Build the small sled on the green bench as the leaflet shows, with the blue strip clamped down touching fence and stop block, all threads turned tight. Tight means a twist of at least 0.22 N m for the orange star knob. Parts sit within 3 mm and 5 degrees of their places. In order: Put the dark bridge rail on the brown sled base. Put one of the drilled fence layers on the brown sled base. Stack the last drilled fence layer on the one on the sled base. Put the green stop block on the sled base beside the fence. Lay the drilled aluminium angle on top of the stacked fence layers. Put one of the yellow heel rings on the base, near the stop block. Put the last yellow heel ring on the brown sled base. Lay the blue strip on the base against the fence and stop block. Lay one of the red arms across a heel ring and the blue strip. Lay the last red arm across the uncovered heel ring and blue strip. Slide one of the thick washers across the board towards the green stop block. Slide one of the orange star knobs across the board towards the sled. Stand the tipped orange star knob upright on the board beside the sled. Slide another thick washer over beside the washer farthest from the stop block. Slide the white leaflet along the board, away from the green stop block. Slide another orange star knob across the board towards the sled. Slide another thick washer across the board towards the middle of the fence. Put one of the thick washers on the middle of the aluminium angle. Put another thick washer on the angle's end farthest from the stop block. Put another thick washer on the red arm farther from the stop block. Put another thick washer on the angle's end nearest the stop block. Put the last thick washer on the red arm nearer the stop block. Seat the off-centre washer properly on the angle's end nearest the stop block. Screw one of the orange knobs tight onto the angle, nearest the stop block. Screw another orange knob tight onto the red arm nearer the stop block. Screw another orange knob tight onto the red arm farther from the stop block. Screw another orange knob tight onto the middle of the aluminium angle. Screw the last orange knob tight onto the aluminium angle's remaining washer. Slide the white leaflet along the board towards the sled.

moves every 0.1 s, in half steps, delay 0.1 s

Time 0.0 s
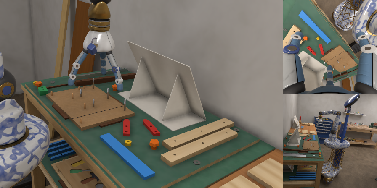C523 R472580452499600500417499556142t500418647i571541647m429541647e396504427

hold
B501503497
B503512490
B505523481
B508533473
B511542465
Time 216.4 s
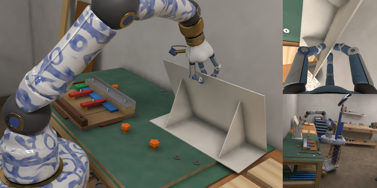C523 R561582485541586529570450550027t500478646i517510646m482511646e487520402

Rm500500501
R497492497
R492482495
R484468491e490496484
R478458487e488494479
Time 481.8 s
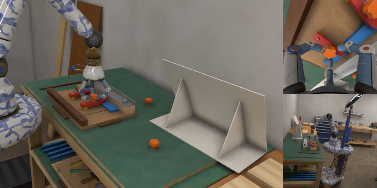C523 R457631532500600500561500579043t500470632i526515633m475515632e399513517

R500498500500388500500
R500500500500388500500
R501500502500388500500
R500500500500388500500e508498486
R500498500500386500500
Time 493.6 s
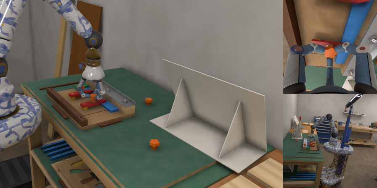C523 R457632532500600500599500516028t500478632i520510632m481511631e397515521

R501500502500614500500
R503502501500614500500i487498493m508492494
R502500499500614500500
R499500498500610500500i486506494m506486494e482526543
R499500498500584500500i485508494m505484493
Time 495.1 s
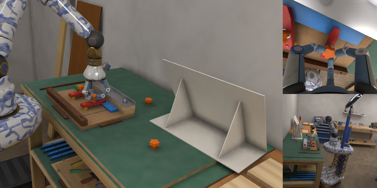C523 R458632532500600500548500412027t500478632i510517629m482514632e392521533

R496502501500522500500i493489494
R496502501500524500500t500515491m512479485
R497502503500522500500
R498502505500518500500
R498502505499512503500t500515491i491490494
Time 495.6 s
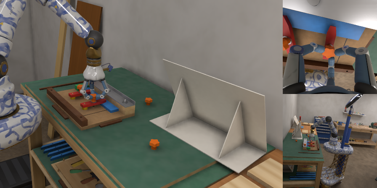C523 R458631532500600500530500405027t500477632i513515630m484515631e392522535

hold
Ri492490495m510478485
hold
R501500502500500500500
hold
Rt500515490i494490495m509478484
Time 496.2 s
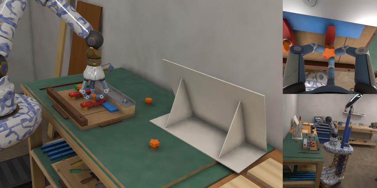C523 R458631532500600500527500404027t500477632i513515630m485514631e391522535

hold
R500500500500500500500
Rt500516490i495489496m509478485
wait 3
R500500500500500500500i496489496
hold
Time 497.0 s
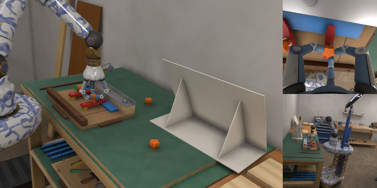C523 R458631531501600500527500404027t500476632i514514630m484513631e391522535

hold
Rt500517489i497488497m509480486
Rt500512493i496495498m507487491
Rt500503499i499498500m502497499
Rt500499500i500501500m499500500
Rt500498500i501501500m498501500
Rt500498500i502501500m497501500
Rt500497500i503501500m497501500
Rt500495500i507503501m494502501
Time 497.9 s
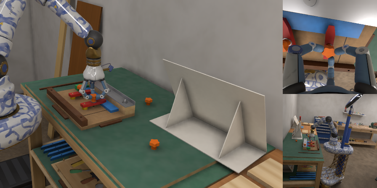C523 R458631531501600500527500404030t500474632i515514630m483514631e391522535

Rt500496500i508502501m494501501
Rt500498500i507500502m494500501
Ri505499501
Rt500501500
hold
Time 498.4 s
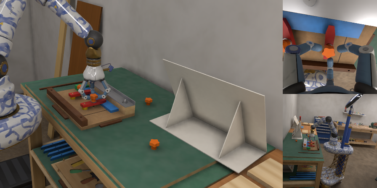C523 R458631531501600500527500404042t500470632i524515632m476515632e391522535

Rm499500500
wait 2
R499474504499502503500t500498500i502501500m498501500
R508452510499500503500
R541456519500482500500
R579472529500462500500
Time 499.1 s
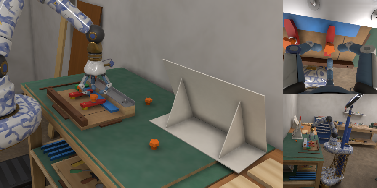C523 R459625533500600500528500404046t500469632i526516632m473516633e390520534

R602490535500452500500
R610500539500448500500
R612506538500446500500e590556514
R612508538502444499500e590562508
R613506540502444499500
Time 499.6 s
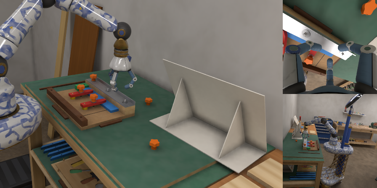C523 R486624543499600499568500427047t500469632i527516632m473516633e409530537

R612506538502446499500
R609508537502448499500
R602508535504452499500
R579506529503462497500
R554504519503474497500
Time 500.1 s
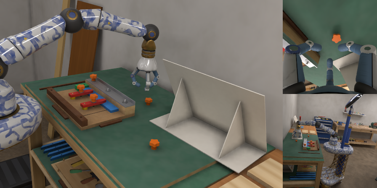C523 R514625553498600499594501465047t500469632i527516632m473516633e435552533

R527502509504486499500
R510500503502496499500
hold
hold
hold
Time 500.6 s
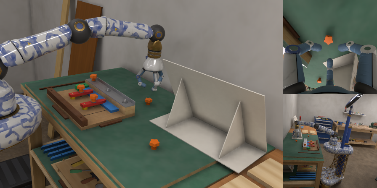C523 R519626555499600499596501474047t500469632i527516632m473516633e443561528

R493524505502500499500
R488546509501500497500
R490556508
R495556504
R498554501
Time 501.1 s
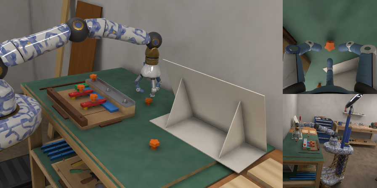C523 R517635556500600500596500474047t500469632i527516632m473516633e441561531

R498546501
R498526501
R500508500
hold
Rt500502500i498499500m502499500
Rt500507500i493496500m507496500
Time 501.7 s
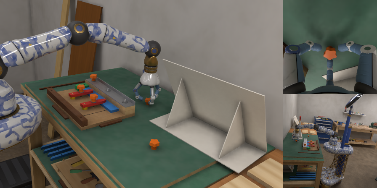C523 R517643556500600500596500474047t500469632i527516632m473516633e441564533

Rt500511500i490494500m510494500
Rt500511500i490494500m510494500
Rt500505500i496497500m505497500
Rt500500499i498499498m502499498
Rt500502497i496497495m505497495
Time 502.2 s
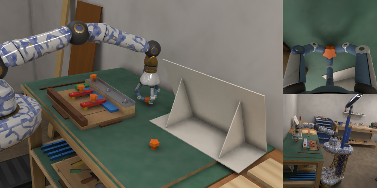C523 R517643556500600500596500474029t500478634i519512634m480511634e441564533

Rt500503496i494496494m506496494
Ri494497496m506497496
Rm505497497
Rm504498498
hold
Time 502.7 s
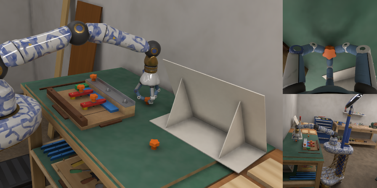C523 R517643556500600500596500473029t500477631i519511631m481511631e441564533

hold
R500474500
R498446501
R492418501e487464498
R485406501500496500500e481456501
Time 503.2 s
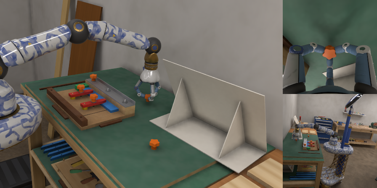C523 R517638556500600500596500474029t500477631i519511631m481511631e440561532

R477426502500476500500e475454503
R470458500501456502500t500503499i496497498m505497498
R471480502499440503500
R473488501498432501500
R475492503498428501500
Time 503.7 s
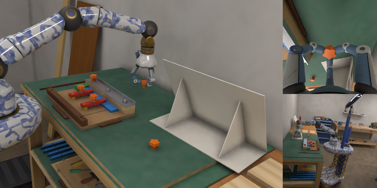C523 R511622556500600501600500502029t500477631i519511631m481511631e434549532

R474494503498428501500
R471496502500430500500
R467498502500430500500
R465500502498428501500
R465502504498428501500e476474498
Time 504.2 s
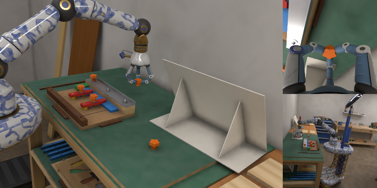C523 R503621557500600501577499564029t500477631i519511631m481511632e428540531

R465502504498428501500
R465500502498428501500
R465500502498428501500
R465502502498430501500
R465502504500430500500
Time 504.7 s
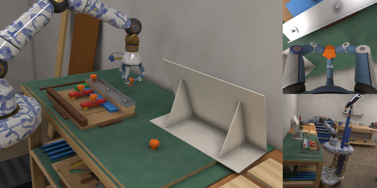C523 R495621558500600500527500596029t500477631i519511631m481511632e422533529

R465500504500428500500
R465500502498428501500
R463502503498430501500e483480489
R465502502498430501500e485482488
R465500504498428501500e488482485
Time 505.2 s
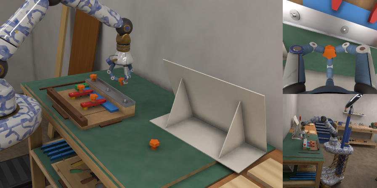C523 R484622558501600500456500590029t500477631i519511631m481511632e417526525

R465502502500428500500e489482483
R465502502500430500500e487482483
R465500504498430501500
R465500504498428501500
R467502502500432500500
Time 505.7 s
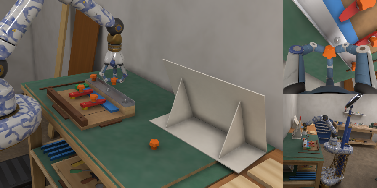C523 R475622559500600500410500543029t500477631i519511631m481511632e414521520

R468502501501438502500
R475500503501452502500
R485500501500468500500
R492500501500484500500
hold
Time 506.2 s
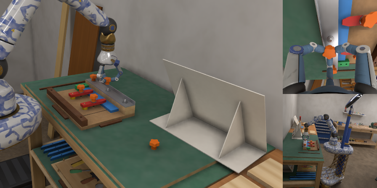C523 R468623560500600501400500494029t500477631i519511631m481511632e412518516

hold
R500500500500500500500
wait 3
R501500497
R502502495t500504498i496496498m504496498
R504504492498502501500
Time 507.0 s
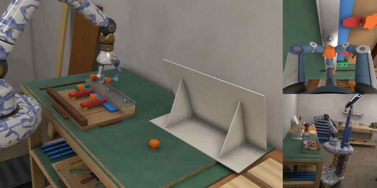C523 R468623560500600501400500492029t500477631i519511631m481511632e412518516

R505506492
R505506492
R505506492499500498500
R505504492
R504504492497502499500
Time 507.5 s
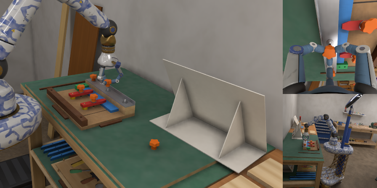C523 R469624557500600500400500493029t500477632i519510631m481510632e413519516

R504506494
R503510497
R501510497
R499510498
R500510500
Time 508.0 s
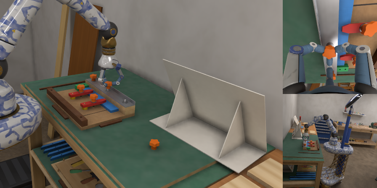C523 R470626556500600499400500494029t500477632i519510631m481510632e414519516

R500510500
R500508500
R500498500
hold
hold
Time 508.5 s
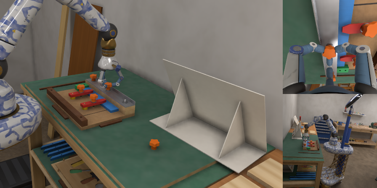C523 R470628556500600499400500494029t500477632i519510631m481510632e415520517

hold
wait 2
R503500501500530500500t500505497i494496497m505497497
R503500501500562500500t500508496i491494495m509495495
R503500501500590500500i490494494m509494495
R503498501503608501500
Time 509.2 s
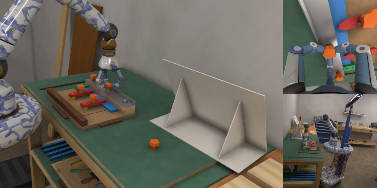C523 R470628556500600499403500524028t500477631i519510631m482511631e414520518

R504498501502616499500m508493495
R504500501500618500500e485508529
R504500501500620500500
R506498498500620500500
R506500498501618502500
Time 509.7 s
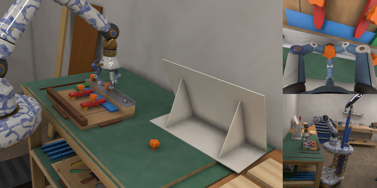C523 R470628557499600499476500597028t500477631i520510631m482510631e411521524

R505500496500618500500
R505498496500620500500e482510526
R503500497502620499500
R502500495502618499500
R502500495500618500500
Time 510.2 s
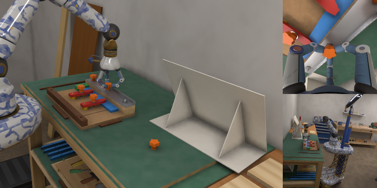C523 R471628556499600501575500566028t500477631i520509631m483510631e407524530

R502500495500620500500e479514531
R500500494500618500500
R500500494500618500500
R500500494500620500500t500508495m506493495
R499500496502620499500e476520532
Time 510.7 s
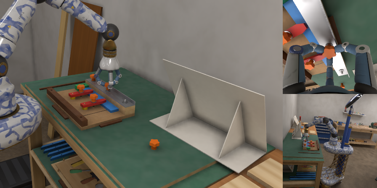C523 R471628555499600501593501463028t500477632i520509631m482510631e401527537

R499498496502618499500t500509495i489496494
R497498497500618500500
R497498497500620500500
R497498499500620500500e479532535
R497498499500620500500
